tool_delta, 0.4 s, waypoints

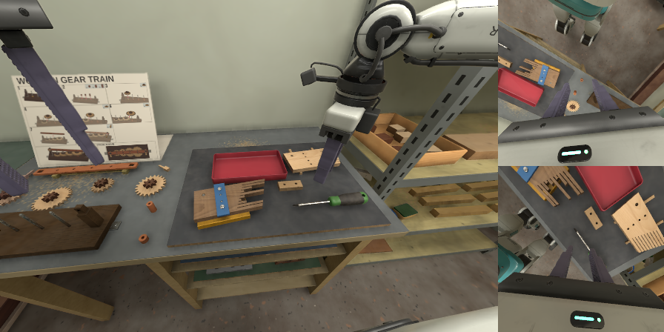R 179 269 291, 0 100 0, 62 0 78, 42. L -217 122 142, 0 100 0, -70 0 -72, 56. Base. Camera 424, 0 65 76, 100 0 0

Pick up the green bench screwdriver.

R487514516500500565500 L500500487500500557500
